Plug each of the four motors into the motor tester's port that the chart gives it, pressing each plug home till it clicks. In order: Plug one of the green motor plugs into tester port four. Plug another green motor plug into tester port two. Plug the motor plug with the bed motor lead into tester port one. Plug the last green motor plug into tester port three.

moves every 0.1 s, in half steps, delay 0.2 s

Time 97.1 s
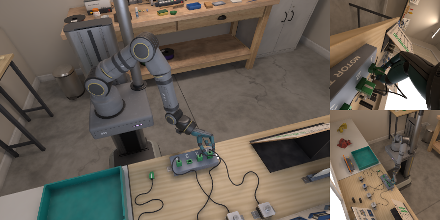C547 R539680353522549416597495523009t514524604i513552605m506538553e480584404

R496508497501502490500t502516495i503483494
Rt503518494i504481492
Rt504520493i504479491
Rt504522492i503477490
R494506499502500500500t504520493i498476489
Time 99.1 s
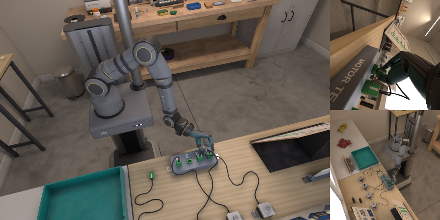C547 R538682353526547416596486522007t511526604i513553606m506538553e482587403

Rt505526489i506471486
hold
hold
hold
hold
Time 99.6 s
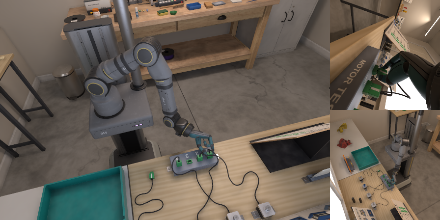C547 R538683354527547416596486523007t508526603i513553606m506538553e482588403

hold
hold
Rt510525489
R495512493
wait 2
R493512495
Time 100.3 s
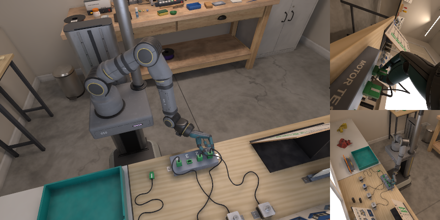C547 R538683354527547416596486523006t507527603i513553606m506538553e482588403

R492514499
hold
hold
R492514497t511524490
R493514493
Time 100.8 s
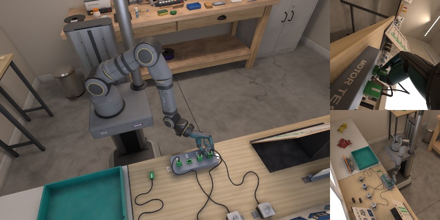C547 R538683354527547416596486523006t507527603i513554606m506538553e482588403

R493516493t508525490i506470485
hold
hold
hold
hold
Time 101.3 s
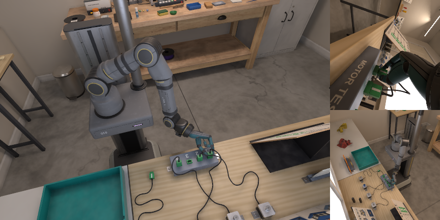C547 R538683354527547416596486523006t506528603i513554606m506538553e482588402

hold
R492514497
R490516497
hold
R488516496
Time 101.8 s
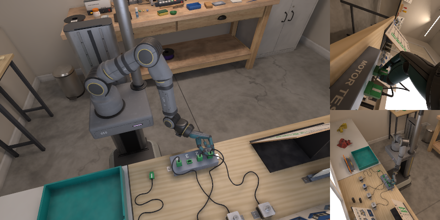C547 R538684354527547416596486523005t505528602i512555606m506538553e483589402

R489516494
R491518493
R491518493
R491518493
hold
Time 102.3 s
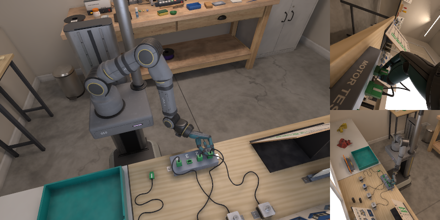C547 R538684354527547416596485523005t504529602i512555606m506538553e483589402

hold
hold
R491512495
hold
hold
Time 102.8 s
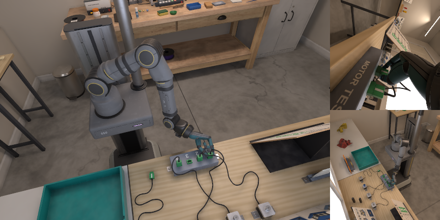C547 R538685353527547416596486523004t504530602i512556606m506538553e483589402

hold
R491512495
hold
R491514495
R491514493
hold
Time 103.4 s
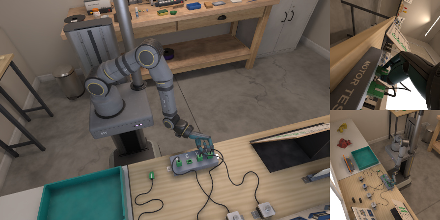C547 R538685354527547416596486523004t505530602i512556606m506538553e483589402

hold
R495508495t508517494i505474490
R496504497t503506499i502491498
R500500498501500508500t500499500i500501500
R502496500502500512500t500499500i500501500
R502492502502500512500t500498500i500501500
R501490506503500510500t500498500i500501500
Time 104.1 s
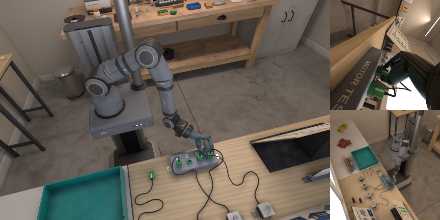C547 R538685354526547416596487523006t504529602i512558606m506538553e483589402

R494486511505500511500t502494500i501505499m500500502
R486482514508500513500t506490501m500499505
R466474513520498519500t507490501i500503499m500498506
R446468509533498521500t506495502m500499506
R421462499552498521500i500499500m499500505
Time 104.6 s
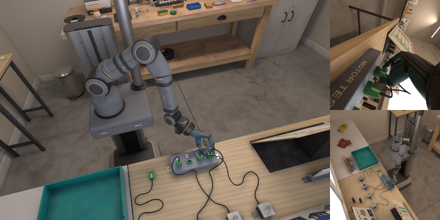C547 R537683355522551417597494523015t506522603i513562605m506537554e480585403

R404460491564498519500
R398462480568500517500
R399466474566500517500t501500500m500500501
R405472469560500516500
R414476466555500514500
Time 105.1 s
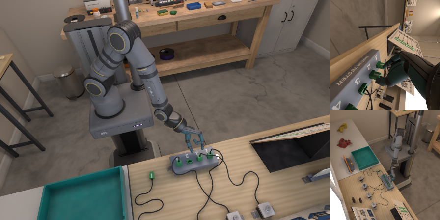C547 R523678356516578439597499524020t512517605i513562605m505536561e463568395

R421480461549500513500
R425482457549502513500e446496464
R416486450557500514500e474504470
R403490440566500517500
R393498429576500521500
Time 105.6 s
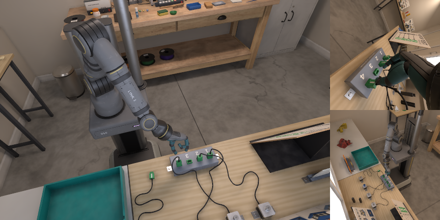C547 R506673351508596472597499524020t513517605i513562605m505536562e444563383

R390506418580500523500
R401524414580500523500
R415542414578498523500
R436560425568498519500
R454570439556498516500
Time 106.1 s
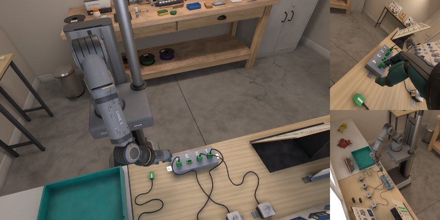C547 R487673339497598520597499523020t513517605i513562605m505536562e444570370

R473566460539500509500
R487556478524500505500
R495536491
hold
hold
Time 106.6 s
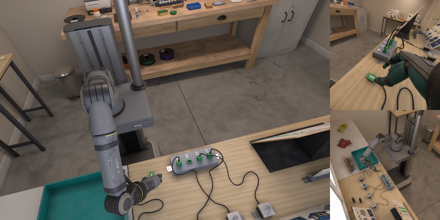C547 R478685329487583555597500523020t513517605i513562605m505536562e447595351

hold
hold
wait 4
R497506506500506500500
R492512511500512500500
R490522517500518500500
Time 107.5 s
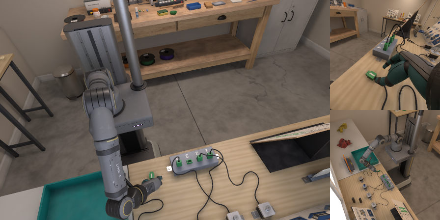C547 R478687328486582556597500524020t513517605i513562605m505536562e447597350

R487530520500522500500
R487534522500518500500
R491534523
R493526519
R496520516
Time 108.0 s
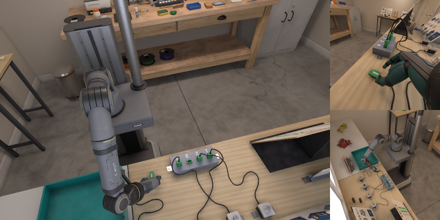C547 R476691331493582557599500513020t513517605i513562605m505536562e446596350

R497512510
hold
hold
Rt500503500i500498500
Rt499505500i500495500
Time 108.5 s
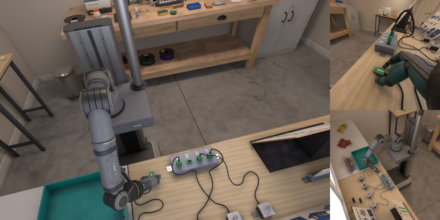C547 R475695334494582557599500511019t513517605i513562605m505536562e446597350

hold
Rt499505500i500495500
Rt499505500i500495500
Rt499505500i500495500
Rt499506500i500494500
Rt499506500i500494500
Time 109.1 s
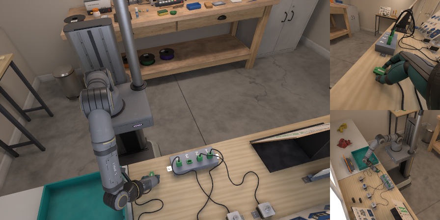C547 R476695334494582557599500511012t514522605i513557606m505536562e446597350

Rt499503499i500497499
Rt499510496i501489496m500500499
Rt501519493i503481493m500500497
Rt501524490i504477490
Rt501523491m500500497
Rm500500497
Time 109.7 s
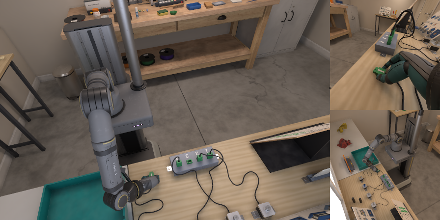C547 R476695334494582557599500511007t514525605i513553605m505536561e446597350

hold
Ri504479491m500500497
hold
hold
R500486500496500499500m500500498
R500468500490500499500
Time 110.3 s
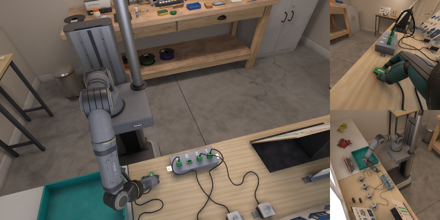C547 R476695334494582557599500511007t514526604i513553605m505536556e446597350

R500436502478500495500t501519493i503481493m500501498
R499408504467498493500t500513496i502488496
R499380506449498491500t500510497i501490497m500501499
R503362510437496489500t500513496i502487496
R512356516427496486500t501515495i503485495
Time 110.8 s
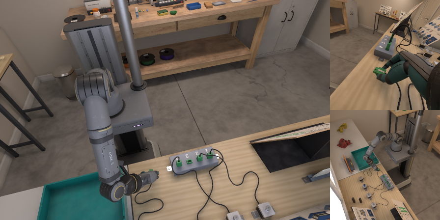C547 R476686334496589546599499511007t514526604i513554605m505537553e445588354

R527362524423496485500t501517494i503483494
R552382531421496485500t501519493i503480492
R575404539421496485500t502521492i503478491
R599434544421496485500t502522492i504478491
R613460548425496486500t502520493i504480493
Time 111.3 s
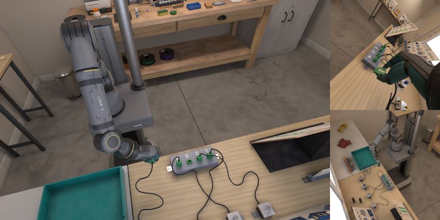C547 R481660337504600497599496515007t513526604i513554605m505538553e437561382

R603488544435496487500t501513496i501486496
R584508538447498491500t502515496i500485495
R567522529457498492500t503517494i500483493
R561528527461498493500t503520493i503480492
R561546525457498492500
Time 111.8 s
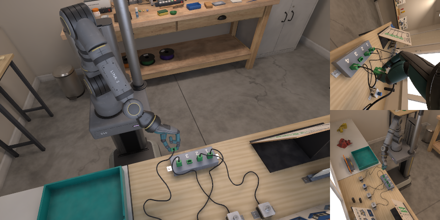C547 R502654344514587453598495519008t513526604i514554606m505538553e433556398

R561568523451498491500t501513496i501487496
R550590515447500493500t501512496i499489496
R536604505448502493500t501514495i499486495
R520602499456502494500t502516494i501484494
R508586497470500496500t502519493i503482493
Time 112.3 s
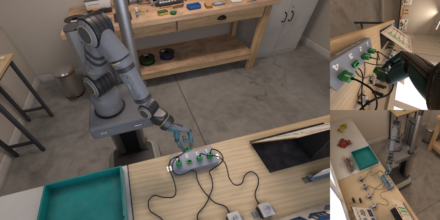C547 R515667349519566427597497523008t514525604i513554605m505538553e452563390

R503560496482500496500t502520492i504480492
R498532498t501515495i503485495
R498514498t500510497i501490497
hold
hold
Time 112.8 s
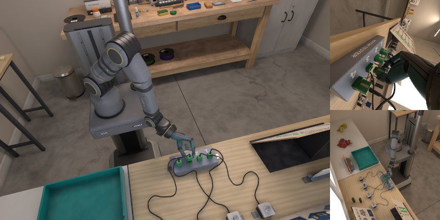C547 R516679348520555419597497523007t515526604i515554605m505538553e466574384

hold
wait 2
R496502497498496498500
R494504497497492495500
R492506497499492494500
R494506497499494494500
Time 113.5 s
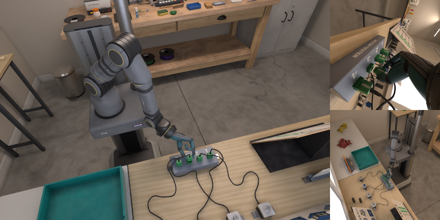C547 R516679348521554419597497523008t515525604i513554605m505538553e466575384

R496506499501498494500
R498508500501500494500
R496508499501502494500
R496510499499504492500
R496508499499504490500
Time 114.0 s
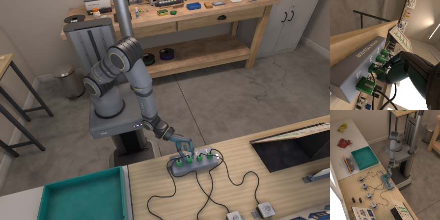C547 R516680348526553419596493527008t515525604i513554605m505538553e467577382

R496510499497502490500
R496508499499502492500t502512497i502487496
Rt502514496i502484495
R496504497500500498500t503517495i503482494
Rt503519494i503480493
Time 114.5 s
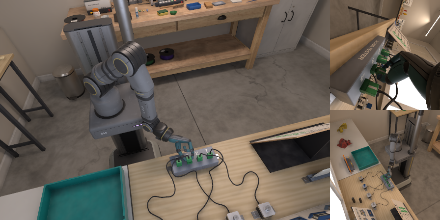C547 R515682348528550418596488525008t513526604i513554605m505538553e470581380

R498502498t504521492i504478491
Ri504477491
R500504500t504526489i505473487
R500508500500502500500t504526488i505471486
R498514500
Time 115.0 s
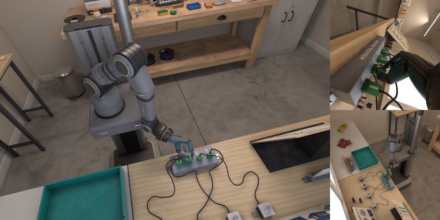C547 R515682348528550418596487525007t513527604i514554605m505538553e470581380

R498516500500504502500t505526488
R498516500
R496518499502502502500
hold
R494516497t509526489i506472487
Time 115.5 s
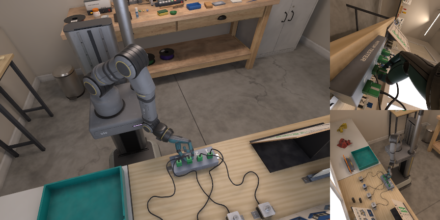C547 R516683348527549417596486524006t511527604i513554605m505538553e471583380

hold
hold
hold
hold
R494514499
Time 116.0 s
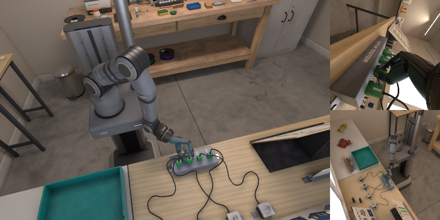C547 R515684348527549417596486523006t510528603i512555605m505538553e472584379

R494514497
R494516497
Rt506525488i506470486
hold
hold
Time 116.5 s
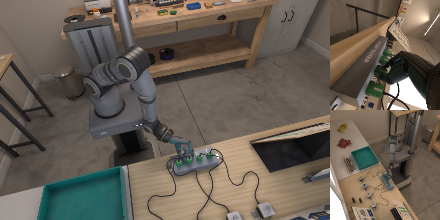C547 R515684348527549417596486523005t509529603i512556606m505538553e472584379

hold
R496506497t506519493i504476491
R498502500t502506498i501491498
R502498500501500506500t500499500i500501500
R504496501503500510500t500498500
R504492503502500512500t501498500i500501500
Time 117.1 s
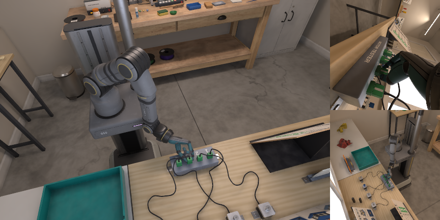C547 R515685348527550418596486523005t507529603i512557606m505538553e472584379

R501490506500500512500t501498500i500502500
R500486514500500512500t501494500i500505499m500500501
R497480520504500515500t502495501i500502500m500499504
R495464524510500516500t504489501i500506500m500499506
R493448523518500515500t504489501i501507500m500499506
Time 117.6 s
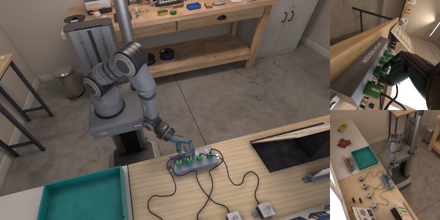C547 R516684349523552418597493523012t507524603i512560606m505538553e470580381

R491428523526498514500m500500505
R491414519535500511500m500500504
R490406515537500511500t501498500i500501500
R490406513537500509500
R491422509529500508500
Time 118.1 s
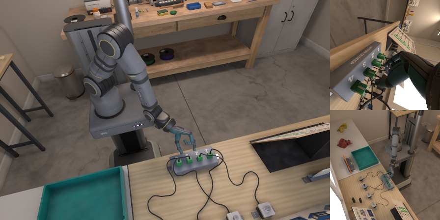C547 R515674354518564425597500523028t512512604i513568605m505536561e458567389

R492440503521500507500
R494466499514500504500
R496482497
hold
hold
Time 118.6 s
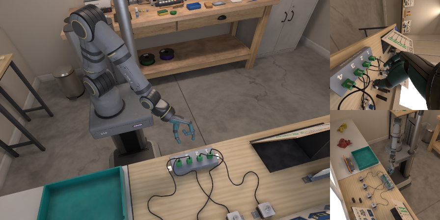C547 R513659357514578439597500523028t512511604i513568605m505536562e440558398

hold
hold
hold
hold
R498500498
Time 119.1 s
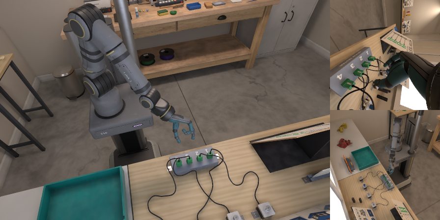C547 R513659357514579440597500523028t512511604i513568605m505536562e439557398

hold
hold
R498500498
hold
hold
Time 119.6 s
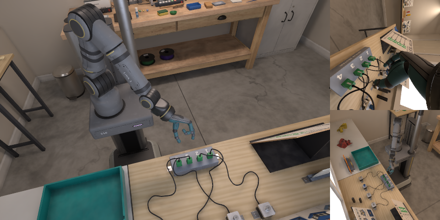C547 R513659357514579440597500523028t512511604i513568605m505536562e439557398

done
